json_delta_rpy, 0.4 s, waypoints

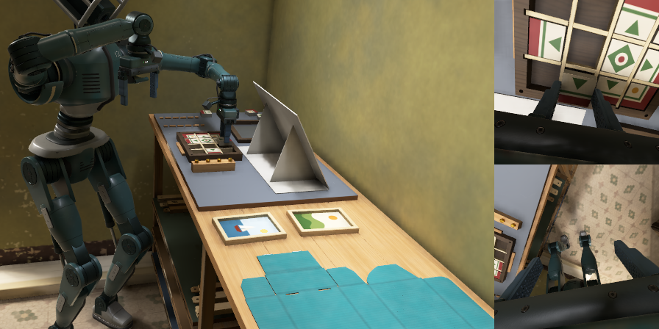R 398 -124 1175, 0 0 -100, 0 -100 0, 110. L 403 332 936, 0 0 -100, -77 64 0, 47. Base. Camera 1409 -1195 1590, -47 80 -38, 84 53 8

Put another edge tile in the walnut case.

{"left": {"position": {"x": -0.3, "y": -0.1, "z": -9.9}, "grip": 0.34}, "base": {"forward": 0.1, "left": -0.1, "turn_left": 0.0}}
